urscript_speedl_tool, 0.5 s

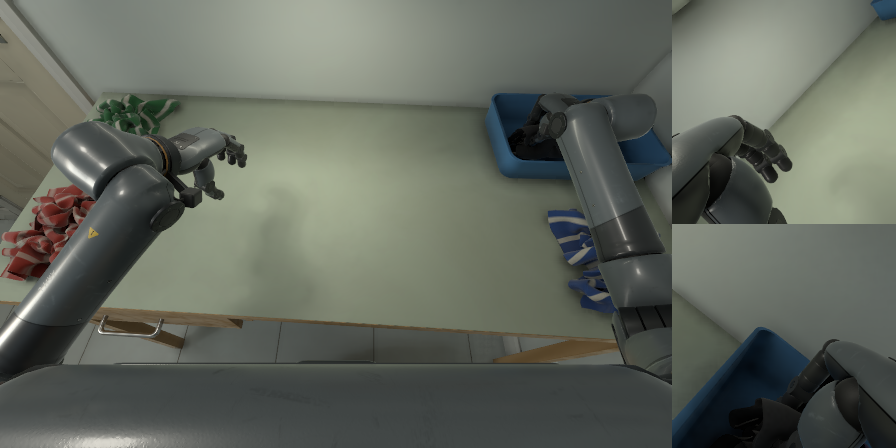R 455 514 547, 1 97 23, 4 -23 97, 12, tips 11 19 123, 23 46 123, 6 49 125, -13 48 121. L -198 437 351, 6 99 15, -34 16 -93, 54, tips 17 -11 123, 27 -82 125, 6 -82 124, -16 -82 121. Base. Head 0 60. Camera 1369, 0 87 50, 100 0 0

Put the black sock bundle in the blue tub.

speedl(in_tool([0.002, 0.031, 0.033, 0.09, 0.00, 0.00]), a=5) # right
rq_move(255) # right
set_thumb([0.000, 0.000, 0.000]) # right
set_index([0.000, 0.000, 0.000]) # right
set_middle([0.000, 0.000, 0.000]) # right
set_ring([0.000, 0.000, 0.000]) # right
speedl(in_tool([0.000, 0.000, 0.000, 0.00, 0.00, 0.00]), a=5) # left
rq_move(111) # left
set_thumb([0.000, 0.000, 0.000]) # left
set_index([0.000, 0.000, 0.000]) # left
set_middle([0.000, 0.000, 0.000]) # left
set_ring([0.000, 0.000, 0.000]) # left
set_base([0.000, 0.000, 0.000])
set_head([0.00, 0.00])
